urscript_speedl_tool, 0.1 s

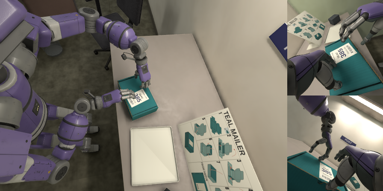R -32 686 299, 64 73 22, 69 -68 24, 79, tips 15 0 124, 21 94 126, 4 94 125, -12 94 122. L 37 708 415, -16 98 12, -54 -19 82, 50, tips 15 -15 124, 21 -79 125, 4 -81 126, -12 -79 122. Base. Camera 810, 8 91 41, 100 -9 0

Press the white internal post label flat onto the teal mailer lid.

speedl(in_tool([-0.002, -0.005, 0.000, 0.03, 0.21, -0.24]), a=5) # right
rq_move(42) # right
set_thumb([0.000, 0.000, 0.000]) # right
set_index([0.000, 0.000, 0.000]) # right
set_middle([0.000, 0.000, 0.000]) # right
set_ring([0.000, 0.000, 0.000]) # right
speedl(in_tool([-0.003, 0.010, 0.038, 0.00, 0.00, 0.00]), a=5) # left
rq_move(125) # left
set_thumb([0.000, 0.000, 0.000]) # left
set_index([0.000, 0.000, 0.000]) # left
set_middle([0.000, 0.000, 0.000]) # left
set_ring([0.000, 0.000, 0.000]) # left
set_base([0.000, 0.000, 0.00])
